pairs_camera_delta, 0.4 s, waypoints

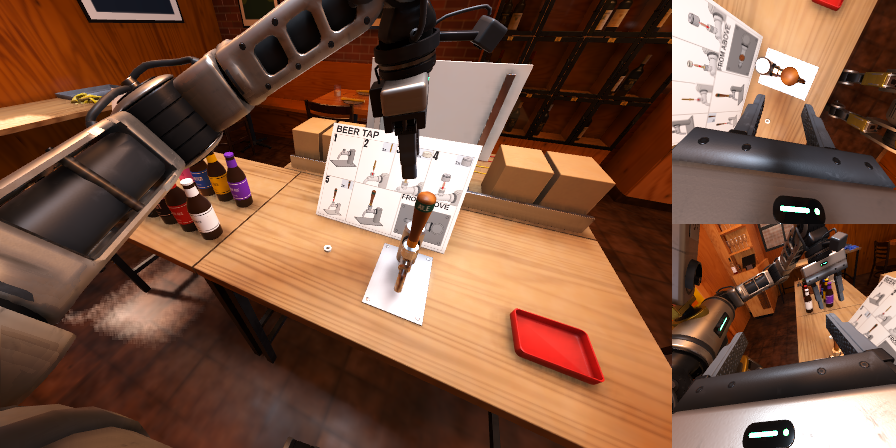R 287 -38 137, -94 -10 33, 33 -60 73, 110. L 117 -102 350, 27 67 69, -28 74 -61, 52. Base. Camera 496, 0 -75 -67

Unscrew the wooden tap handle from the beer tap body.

R: position x=+0 y=-1 z=+0 | L: position x=+42 y=+27 z=+19 rotation rx=-2.1 ry=-3.0 rz=+19.2
